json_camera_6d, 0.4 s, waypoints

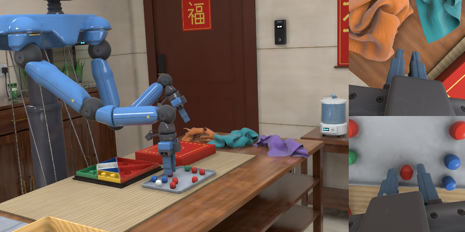R -18 214 1808, 6 98 17, -35 18 -92, 34. L 62 16 2352, 49 86 16, -2 20 -98, 13. Base. Camera 1386, -6 -98 -18
{"right": {"position": [-0.018, 0.214, 1.808], "rotation": [0.933, 0.005, -0.359, -0.354, 0.183, -0.917], "gripper": 0.034}, "left": {"position": [0.062, 0.016, 2.352], "rotation": [0.871, -0.478, -0.113, -0.018, 0.197, -0.980], "gripper": 0.013}, "base": [0.000, 0.000, 0.000]}

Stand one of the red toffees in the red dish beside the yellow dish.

{"right": {"position": [-0.018, 0.214, 1.808], "rotation": [0.933, 0.005, -0.359, -0.354, 0.183, -0.917], "gripper": 0.000}, "left": {"position": [0.061, 0.015, 2.352], "rotation": [0.871, -0.478, -0.113, -0.018, 0.197, -0.980], "gripper": 0.014}, "base": [0.000, 0.000, 0.001]}
